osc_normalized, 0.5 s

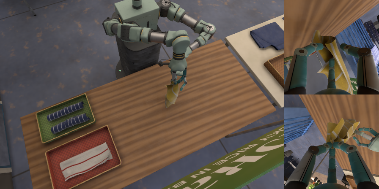R 648 -40 381, 43 -13 -89, -44 83 -33, 3, tips 0 -7 148, 9 7 147, -8 7 147. L 614 31 150, 73 -48 -49, 55 83 0, 52, tips 0 34 146, 29 -17 147, -30 -17 147. Base. Camera 937 -391 1203, -34 16 -93, 42 91 1

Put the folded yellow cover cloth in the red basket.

[0.000, 0.000, 0.000, 0.000, 0.000, 0.000, 0.81, 0.000, 0.000, 0.000, 0.000, 0.000, 0.000, 0.000, 0.000, 0.000, 0.024, -0.018, -0.011, 0.000, 0.000, 0.000, 0.26, 0.000, 0.000, 0.000, 0.000, 0.000, 0.000, 0.000, 0.000, 0.000, 0.000, 0.000, 0.000]
